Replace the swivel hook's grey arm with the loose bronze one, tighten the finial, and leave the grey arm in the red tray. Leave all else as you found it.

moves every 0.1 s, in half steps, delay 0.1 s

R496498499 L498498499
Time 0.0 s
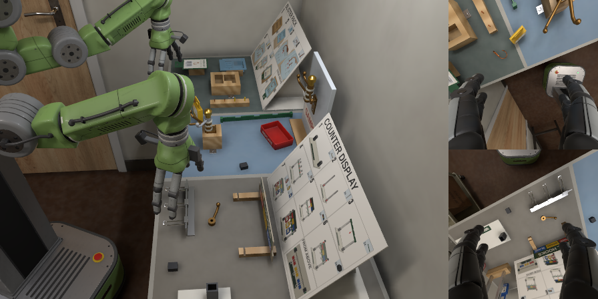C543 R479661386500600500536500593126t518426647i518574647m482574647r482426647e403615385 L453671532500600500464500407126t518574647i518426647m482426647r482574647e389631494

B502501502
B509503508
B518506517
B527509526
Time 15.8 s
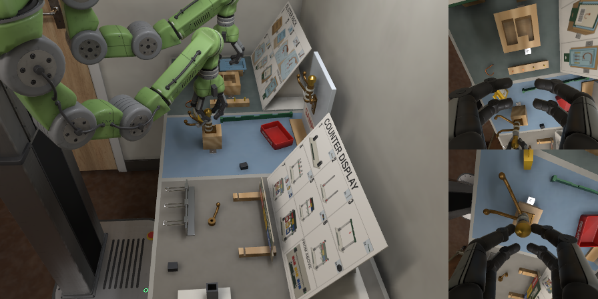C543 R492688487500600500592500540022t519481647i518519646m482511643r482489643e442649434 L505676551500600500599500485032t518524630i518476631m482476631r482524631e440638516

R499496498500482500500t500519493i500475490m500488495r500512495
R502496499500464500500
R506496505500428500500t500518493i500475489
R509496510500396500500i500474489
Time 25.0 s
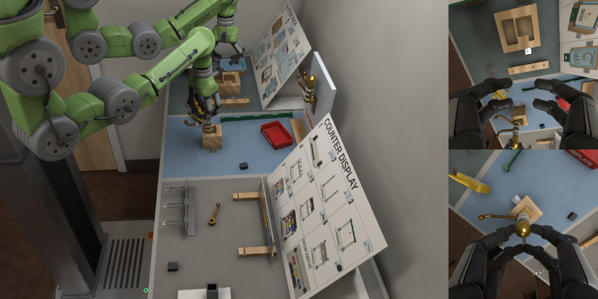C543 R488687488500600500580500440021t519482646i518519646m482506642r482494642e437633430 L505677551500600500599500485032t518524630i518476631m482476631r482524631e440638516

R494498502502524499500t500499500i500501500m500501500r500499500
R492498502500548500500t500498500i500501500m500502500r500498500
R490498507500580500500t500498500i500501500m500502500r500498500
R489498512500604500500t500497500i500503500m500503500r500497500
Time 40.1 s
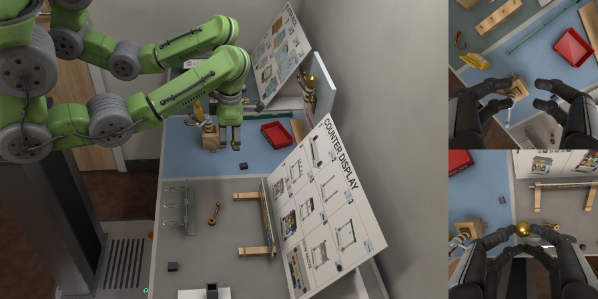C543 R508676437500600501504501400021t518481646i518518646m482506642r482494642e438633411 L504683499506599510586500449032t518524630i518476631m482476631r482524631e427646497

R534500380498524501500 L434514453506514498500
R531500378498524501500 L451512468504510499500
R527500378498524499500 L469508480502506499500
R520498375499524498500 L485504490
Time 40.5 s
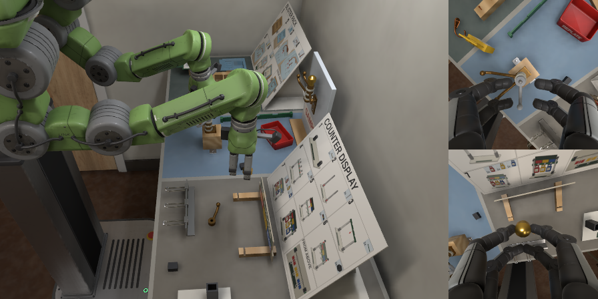C543 R516677412499600501486501401021t518481646i518518646m482506642r482494642e442632403 L490686489511598514580500440032t518524630i518476631m482476631r482524631e412649497

R513498375499524498500 L493500498
R507498375498524499500
R501498375498524499500
R497498376498524501500
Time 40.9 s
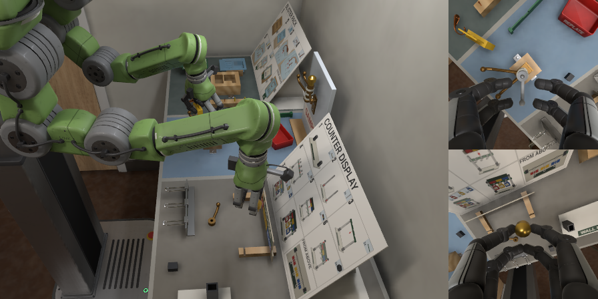C543 R519677385500600501468501405021t518481646i518518646m482506642r482494642e445632395 L488687487511598514579500439032t518524630i518476631m482476631r482524631e411650498

R492500379498522501500
R491498392498520499500
R488498408498518499500
R489496432498512499500
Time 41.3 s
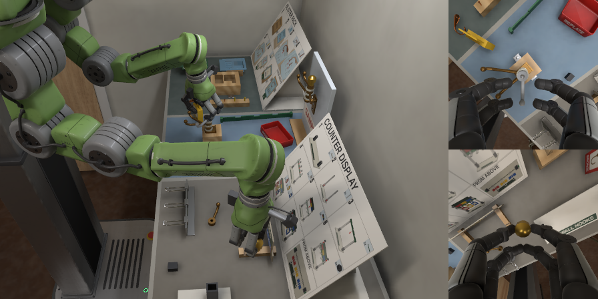C543 R518677359500600501453501412021t518481646i518518646m482506642r482494642e447630386 L488687487511598514579500439032t518524630i518476631m482476631r482524631e411650498

R492496459498508499500
R497498482
R496498495
hold
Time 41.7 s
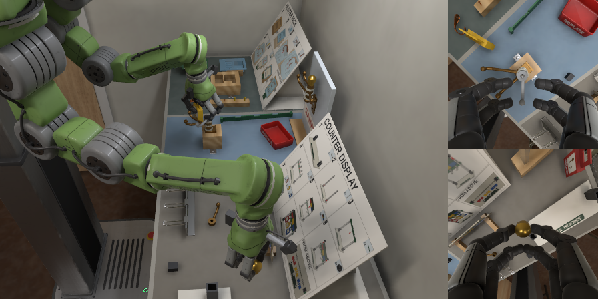C543 R516677349500600501447501415021t518481646i518518646m482506642r482494642e448630382 L488687487511598514579500439032t518524630i518476631m482476631r482524631e411649498

R499496502
hold
hold
R497498503 L499500502
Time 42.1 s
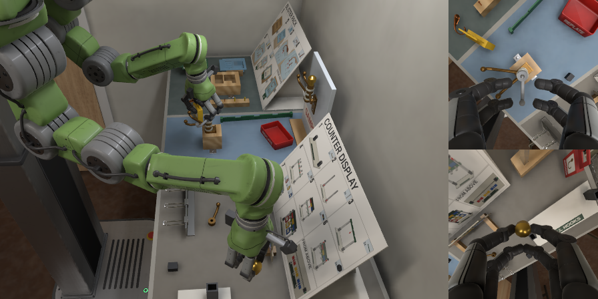C543 R516677349500600500447500415021t518481646i518518646m482506642r482494642e448630382 L488687487511598514579500439032t518524630i518476631m482476631r482524631e411649498

R497498505
L497500503
R499496502
hold
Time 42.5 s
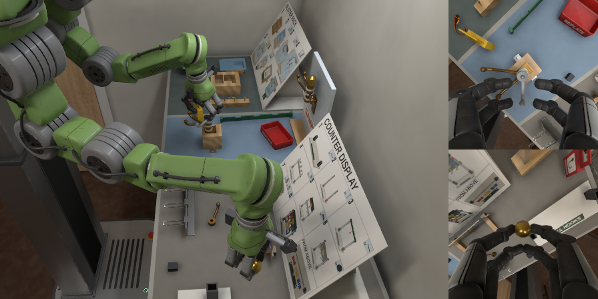C543 R516677349500600500447500415021t518481646i518518646m482506642r482494642e448630382 L488687488511598514579500439032t518524630i518476631m482476631r482524631e411650498

hold
L499514502500496500500e504516499
L499528502500494500500e500522500
L499536502
L498536501500496500500
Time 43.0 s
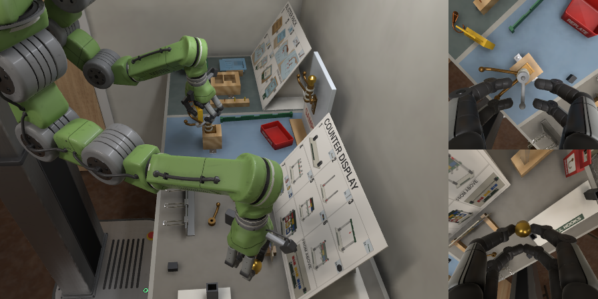C543 R516677349500600500447500415021t518481646i518518646m482506642r482494642e448631382 L488690488510598514580500441032t518524630i518476631m482476631r482524631e411652498

L498534501
L496526501
L497514503
hold
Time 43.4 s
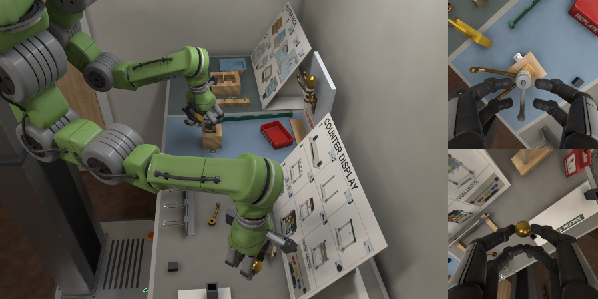C543 R516677349500600500447500415021t518481646i518518646m482506642r482494642e448631382 L488697488509598515582501442032t518524630i518476631m482476631r482524631e410655498

hold
L498498501t500496500i500503500m500503500r500497500
Lt500494500i500505500m500505500r500495500
Li500505500m500505500r500495500
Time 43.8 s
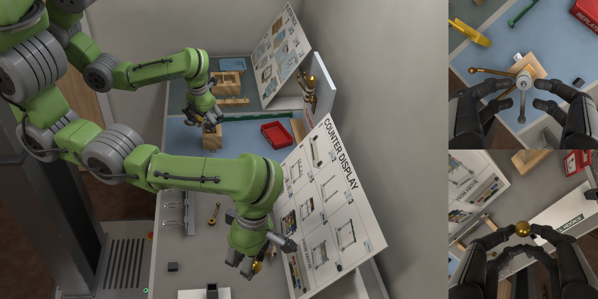C543 R516677349500600500447500415021t518481646i518518646m482506642r482494642e448631382 L488698488510598514582500442028t518521630i518477631m482477631r482523631e409655498

Li500505500m500505500r500495500
Rt500518493i500476490 Lt500498500i500505500m500505500r500495500
Lt500503500i500505500m500505500r500495500
Li500500499m500505500r500495500
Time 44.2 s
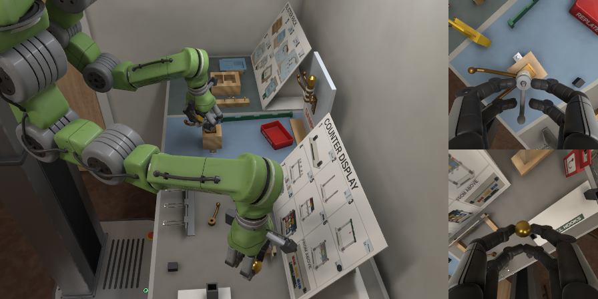C543 R516677349500600500447500415020t518482646i518518646m482506642r482494642e448631382 L488698488510598514582500442020t518518631i518482631m482484631r482516631e409655498

Li500499499m500505500r500495500
Lt500499500i500501500m500501500r500499500
Lt500495498i500507497m500504497r500496497
Lt500491497i500513495m500508495r500492495
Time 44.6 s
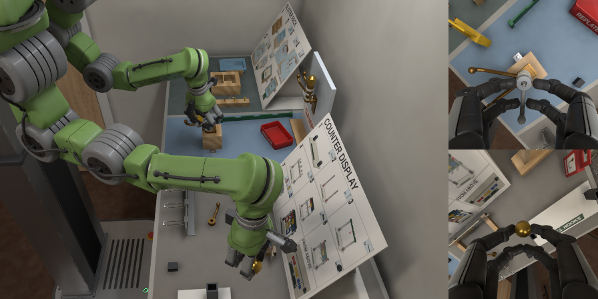C543 R516677349500600500447500415020t518482646i518519646m482506642r482494642e448631382 L488698488510598514582500442022t518520630i518483631m482488631r482512631e409655498

Lt500491496i500514493m500511494r500489494
Lm500509496
Lm500508496r500492496
L498498501
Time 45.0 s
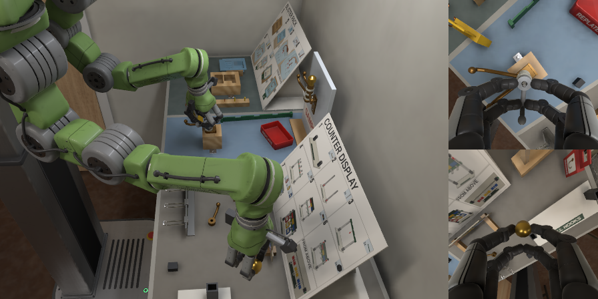C543 R516677349500600500447500415020t518482646i518519646m482506642r482494642e448631382 L488698488510598514582500442017t518517630i518485630m482491629r482509629e409655498

L498492501
L498484501
L498480501
L498476501
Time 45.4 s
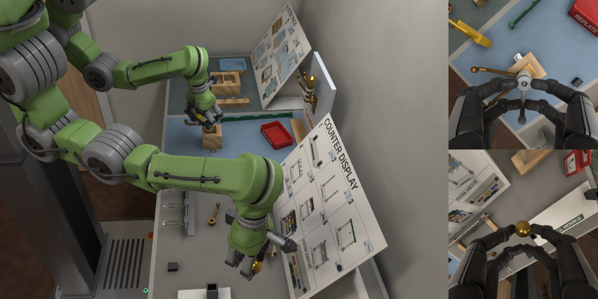C543 R516677349500600500447500415020t518482646i518519646m482506642r482494642e448631382 L488695488510598514582500442017t518517630i518485630m482491629r482509629e410655498

L498466501
L498458501
L499460502
L499468502
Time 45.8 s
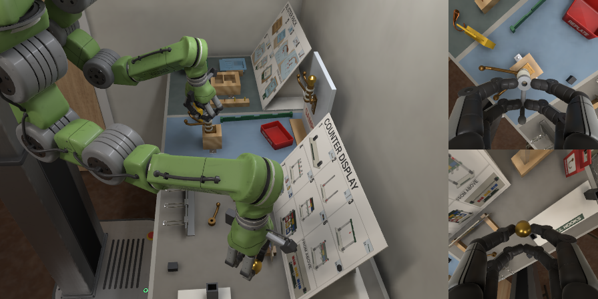C543 R516677349500600500447500415020t518482646i518519646m482506642r482494642e448631382 L488687488510598514581500442017t518517630i518485630m482491629r482509629e411651497

L498482501
L498494501
hold
hold
L508500500500484500500
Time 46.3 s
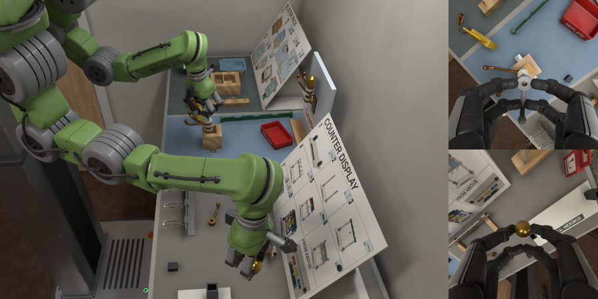C543 R516677349500600500447500415020t518482646i518519646m482506642r482494642e448631382 L488685488510598514581500442017t518517630i518485630m482491629r482509629e411649497

L521500500500462500500
L539500499498434501500
L556502500498412501500
L565502502498398501500
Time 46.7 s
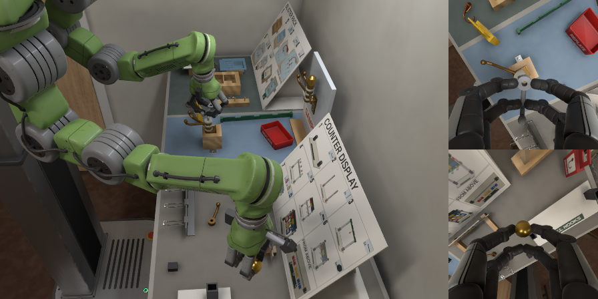C543 R516677349500600500447500415020t518482646i518519646m482506642r482494642e448631382 L493686488505599516594501466017t518517630i518485630m482491629r482509629e418646496

L568502505498392501500
L569504509498390499500
L568506513498388499500
L565510516498388499500
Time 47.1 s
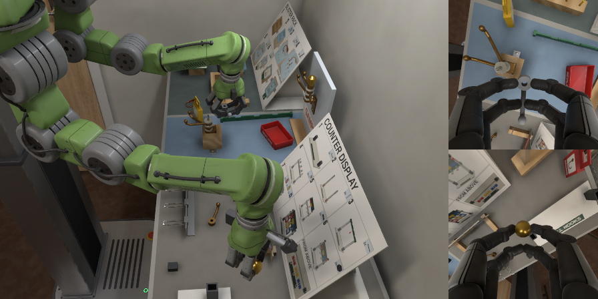C543 R517677349500600500447500415020t518482646i518519646m482506642r482494642e448631382 L507687488491599513591503542017t518517630i518485630m482491629r482509629e437636493

L564512519495388497500e571474515
L560514520494390495500e560482520
Re504498499 L556516521494388495500e550496523
L552518522494388495500
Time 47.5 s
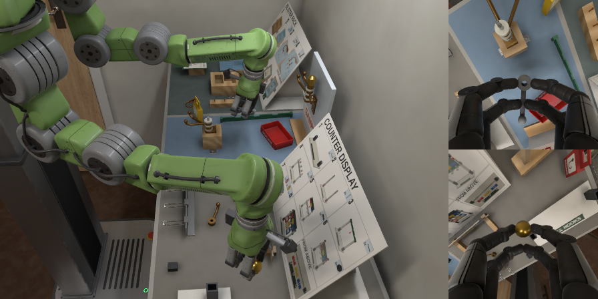C543 R516677349500600500447500415020t518482646i518519646m482506642r482494642e448631382 L521690491485599500531504595017t518517630i518485630m482491629r482509629e453629496

L550522523494388493500
L549524523495390491500t500492495m500507496
L544530521495388491500
L540532517495388489500
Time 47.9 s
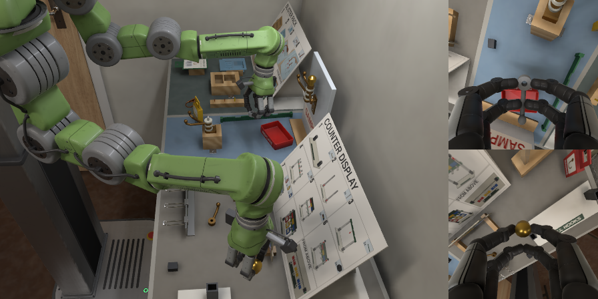C543 R516677349500600500447500415020t518482646i518519646m482506642r482494642e448631382 L532694495493599487451508587017t518517630i518485630m482491629r482509629e459628500

L538532516497388488500
L535532513500390487500
L534532509502392487500
L530530504503404489500
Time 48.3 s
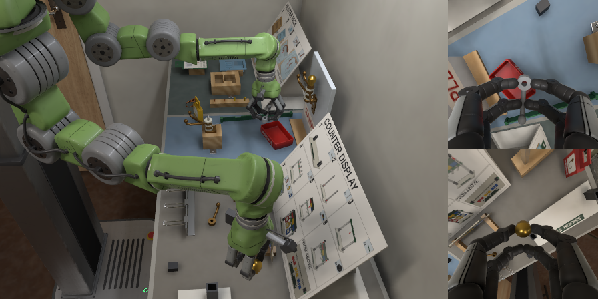C543 R516677349500600500447500415020t518482646i518519646m482506642r482494642e448631382 L542701498511599487404514524017t518517630i518485630m482491629r482509629e458630502

L525524501503420489500
L517516501502442491500
L510510499503462495500
L504502501501482498500
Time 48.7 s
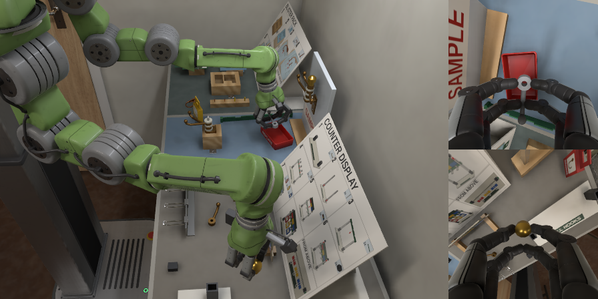C543 R516677349500600500447500415020t518482646i518519646m482506642r482494642e448631382 L548707499522598499409520463017t518517630i518485630m482491629r482509629e458632499

L500500500
L496500501499500498500
hold
hold
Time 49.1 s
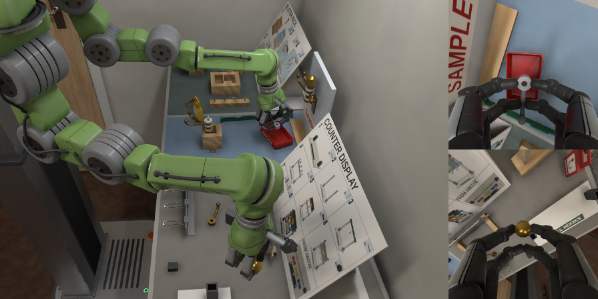C543 R516677349500600500447500415020t518482646i518519646m482506642r482494642e448631382 L548708499522597500411520459017t518517630i518485630m482491629r482509629e458633499

Re504498499 L505508503e510510499
L511520503
R499498502 L514530504
L514530504
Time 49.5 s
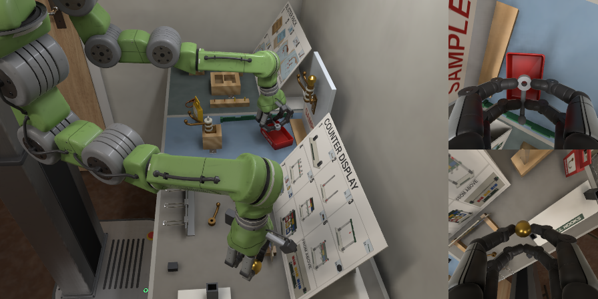C543 R516677349500600500447500415020t518482646i518519646m482506642r482494642e448631382 L550710499522597500411521459017t518517630i518485630m482491629r482509629e459634499

L509526504
L504518501t500494497i500510496m500505498r500494497
L500510500t500498499i500504499m500502499r500498499
Lt500501500i500499500m500499500r500501500
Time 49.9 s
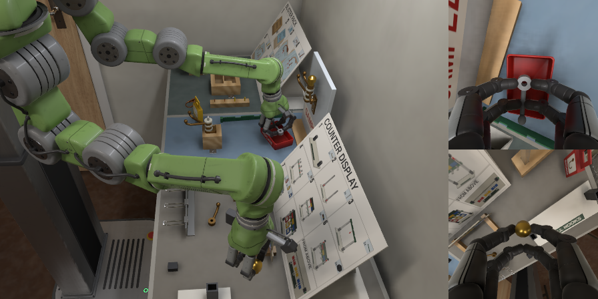C543 R517677349500600500447500415020t518482646i518519646m482506642r482494642e448631382 L553716499522597500411520459017t518517630i518485630m482491629r482509629e463635499

Lt500501500
Lt500502500i500498500m500498500r500502500
Lt500502499i500498499m500497500r500503500
Lt500505500i500495500m500490501r500510501
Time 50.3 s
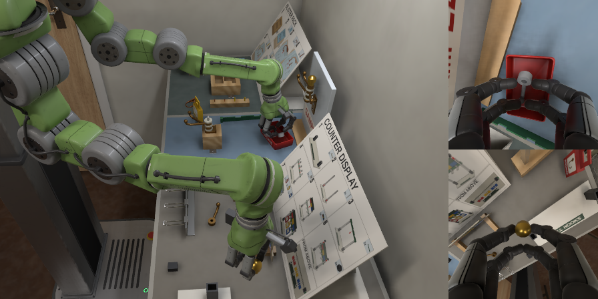C543 R516677349500600500447500415020t518482646i518519646m482506642r482494642e448631382 L552716499523597500411521459020t518519630i518483630m482490629r482510629e463635499

Lt500503500i500495500m500490501r500510501
Lt500501501m500492501r500510501
Lr500508501
Lr500507501
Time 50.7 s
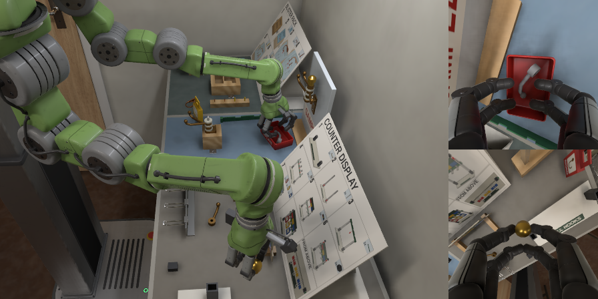C543 R516677349500600500447500415020t518482646i518519646m482506642r482494642e448631382 L553716499523597500411521459029t518523630i518478630m482480630r482519629e463635499

L496498501t500501500i500499500m500498500r500506501
L492482500i500498500m500497500r500506501e491506498
L484460494e479510498
L465442473501506502500i500499500r500500501e464516490
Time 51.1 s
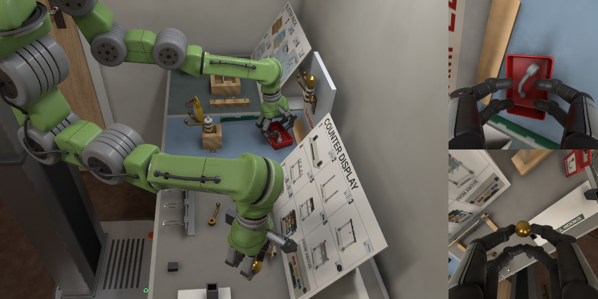C543 R517677349500600500447500415020t518482646i518519646m482506642r482494642e448631382 L552715499522597500411521459031t518523630i518477631m482477630r482526630e462636499

L446436449501514504500r500497500e453514482
L433440428500522506500
L429448414500524508500
L427458407501526510500
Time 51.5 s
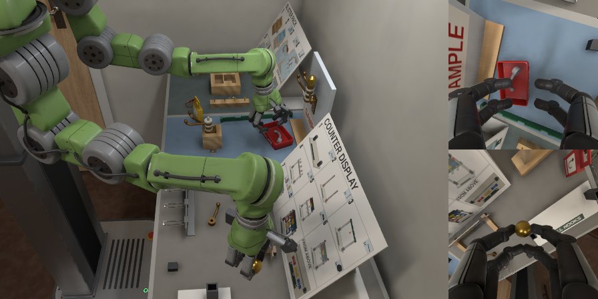C543 R516677349500600500447500415020t518482646i518519646m482506642r482494642e448630382 L542702489521598499407519467032t518524630i518476631m482476630r482526631e451638496

L428462404501526510500r500499500
L430468402499526511500
L430476397499528511500
L433486392501528510500
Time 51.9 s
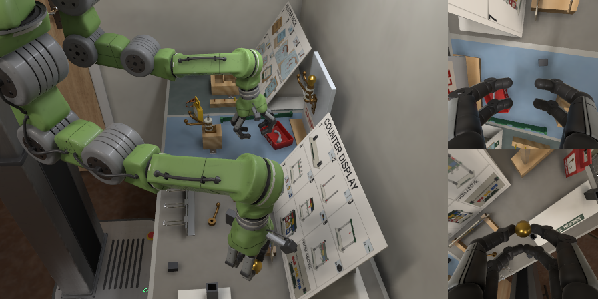C543 R516677349500600500447500415020t518482646i518519646m482506642r482494642e448630382 L527694469515599496402514485032t518524630i518476631m482476630r482524631e442636490

L435496392501528510500
L438502389501528510500
L438506387503528510500
L440508388502526508500
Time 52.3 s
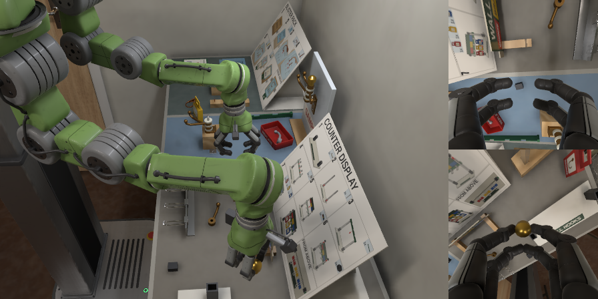C543 R516677349500600500447500415020t518482646i518519646m482506642r482494642e448630382 L513693446508600496401508506032t518524630i518476631m482476630r482524631e438634483

L441512392502526508500
L448526401502524508500
L456544413502520506500
L468560434499514504500
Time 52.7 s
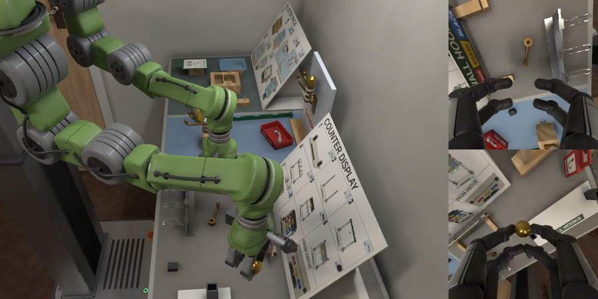C543 R516677349500600500447500415020t518482646i518519646m482506642r482494642e448630382 L501697423502600498403502525032t518524630i518476631m482476630r482524631e439633472

L480568452499508502500
L489558470498506501500
L495540483
L496520493
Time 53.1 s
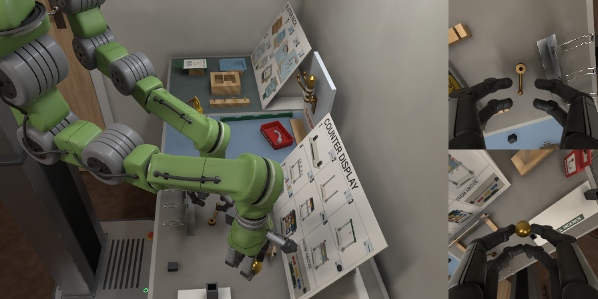C543 R516677349500600500447500415020t518482646i518519646m482506642r482494642e448630382 L496710411499600499405499532032t518524630i518476631m482476630r482524631e441636465

hold
L499498502
hold
hold
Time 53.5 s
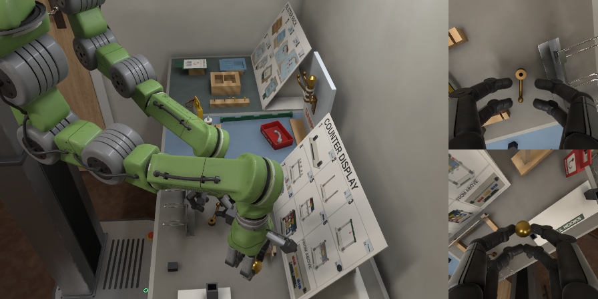C543 R516677349500600500447500415020t518482646i518519646m482506642r482494642e448630382 L495713410499600498406500533032t518524630i518476631m482476630r482524631e441637465

hold
L502514501
L504530501500498500500
L502538501
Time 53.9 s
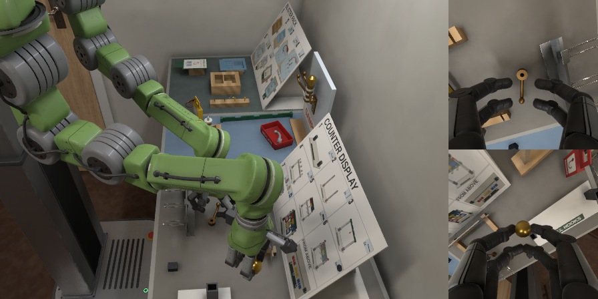C543 R516677349500600500447500415020t518482646i518519646m482506642r482494642e448630382 L496715410499600498405500533032t518524630i518476631m482476630r482524631e441638464

L501538502
L499534502
L499524502
L499514502
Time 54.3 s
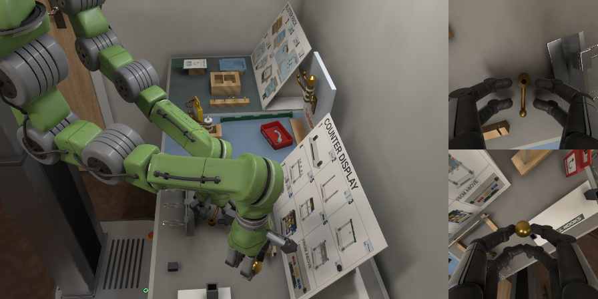C543 R516677349500600500447500415020t518482646i518519646m482506642r482494642e448630382 L497722410499600499405499532032t518524630i518476631m482476630r482524631e443640463

hold
hold
L496498501t500498500i500503500m500502500r500497500
Lt500496500i500505500m500505500r500495500
Lt500496500i500505500r500495500
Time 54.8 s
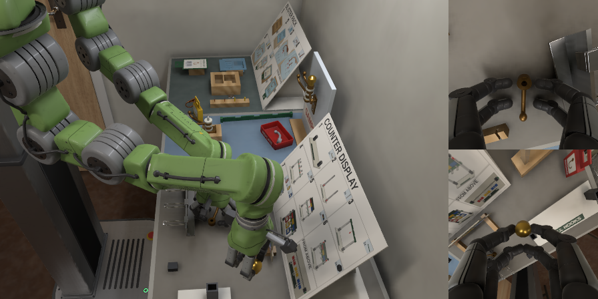C543 R516677349500600500447500415020t518482646i518519646m482506642r482494642e448630382 L497724410499600498405500532031t518523631i518476631m482476630r482524631e443641463

Lt500497500i500505500m500505500r500495500
Lt500497500i500505500m500505500r500495500
Li500505500m500505500r500495500
Lt500499500i500501500m500505500r500495500
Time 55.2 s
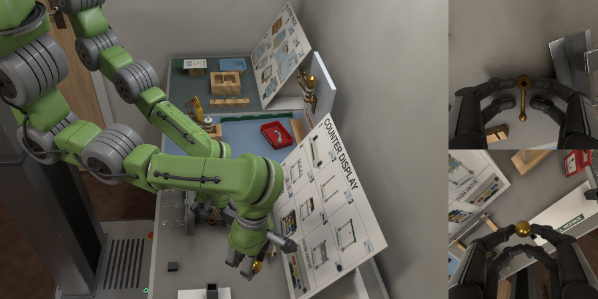C543 R516677349500600500447500415020t518482646i518519646m482506642r482494642e448630382 L497724410499600498405500532021t518519631i518482631m482482630r482517631e443641463

Lt500502500i500499500m500505501r500495500
Lm500505501r500495500
Lt500499499i500502499m500500499r500499499
Lt500494498i500508497m500504497r500495497
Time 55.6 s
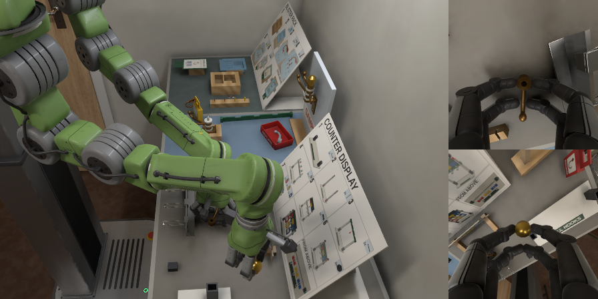C543 R516677349500600500447500415020t518482646i518519646m482506642r482494642e448630382 L497724410499600498405500532022t518520631i518482631m482488631r482512631e443641463

Lt500491496i500513494m500508494r500491494
Lt500490496i500514493m500511494r500489494
hold
Lt500492496
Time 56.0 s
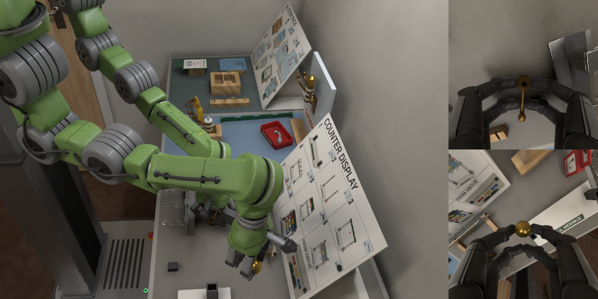C543 R516677349500600500447500415020t518482646i518519646m482506642r482494642e448630382 L497724410499600498405500532017t518517630i518484630m482490629r482509629e443641463

hold
hold
L498476501
L498450501e495492506
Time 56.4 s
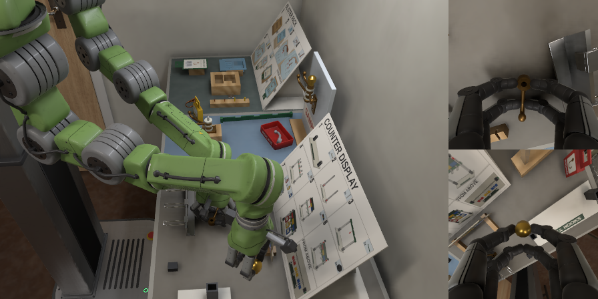C543 R516677349500600500447500415020t518482646i518519646m482506642r482494642e448630382 L497724410499600498405500532017t518517630i518484630m482490629r482509629e443641463

L499416502
R497496503500500500500 L499390502
L499374504500504500500e499462502
Re502502499 L500374513502514499500e499464504
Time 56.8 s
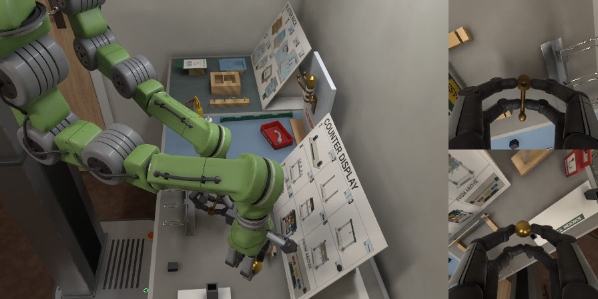C543 R516677349500600500447500415020t518482646i518519646m482506642r482494642e448630382 L497708410500600498405500532017t518517630i518484630m482490629r482509629e441636465

R498498501 L502392541502546501500
L505416567502582501500
L504454584502604501500
L501480589504614501500
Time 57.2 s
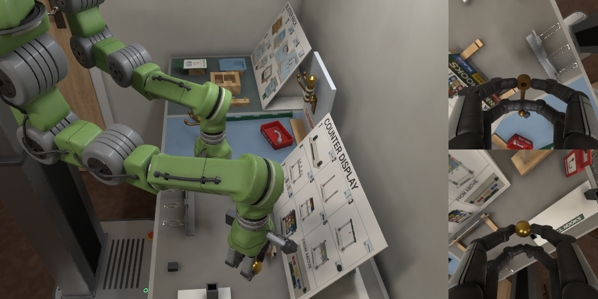C543 R516677349500600500447500415020t518482646i518519646m482506642r482494642e448631382 L497685417500600498420501561016t518517630i518484630m482494627r482505627e439631470

L497496590504616499500
L495498589502618499500
L490498588502618499500
L488498587502618499500
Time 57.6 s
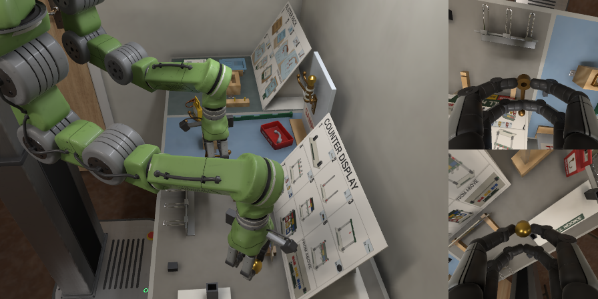C543 R516677349500600500447500415020t518482646i518519646m482506642r482494642e448631382 L498683436500600499492501600016t518517630i518484630m482494627r482505627e435636479

L485500590502618499500
L481500591501618498500
L478500594501616498500
L476500597502616499500
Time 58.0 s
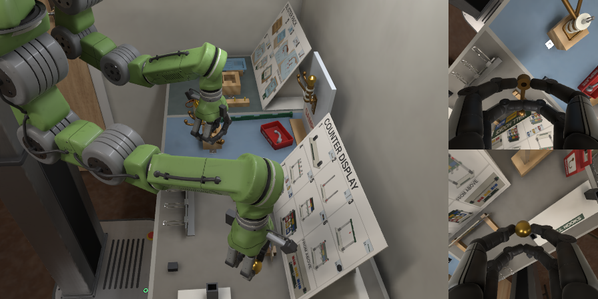C543 R516677349500600500447500415020t518482646i518519646m482506642r482494642e448631382 L495682454502600498571500570016t518517630i518484630m482494627r482505627e428643488

L474500597500614500500e467516530
L474502597500610500500e468508526
L477500586500596500500e473500521
L482500572501578502500
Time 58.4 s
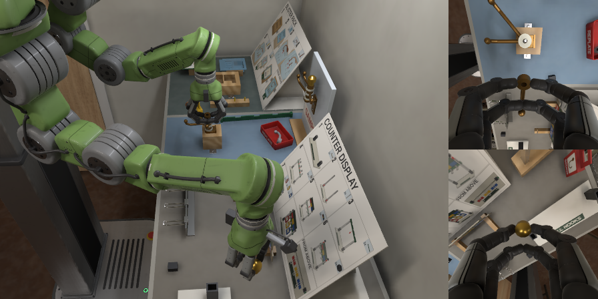C543 R516677349500600500447500415020t518482646i518519646m482506642r482494642e448631382 L490682474501600497600499495016t518517630i518484630m482494627r482505627e420647495

L487500554502556501500
L492500536502536499500
L495500518500518500500
hold
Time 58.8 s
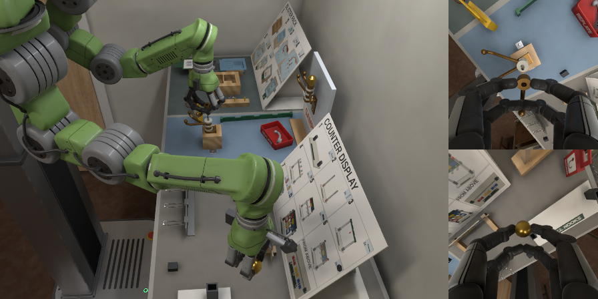C543 R516677349500600500447500415020t518482646i518519646m482506642r482494642e448631382 L488683486499600497588499453016t518517630i518484630m482494627r482505627e417648497

hold
hold
L499506502495500504500
L500514506486500510500
